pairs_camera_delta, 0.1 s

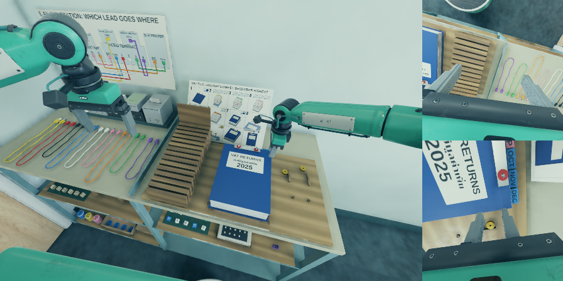R 259 45 751, 0 70 71, 25 -69 68, 32. L -260 -29 455, 0 71 70, -99 -11 11, 110. Base. Camera 678, 0 -71 -70

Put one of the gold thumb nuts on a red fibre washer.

R: position x=+46 y=+28 z=-3 rotation rx=-0.3 ry=+0.1 rz=-0.1 | L: position x=+0 y=+0 z=+0 rotation rx=+0.0 ry=-0.1 rz=+0.1 | base forward=+0 left=+0 turn_left=+0.0
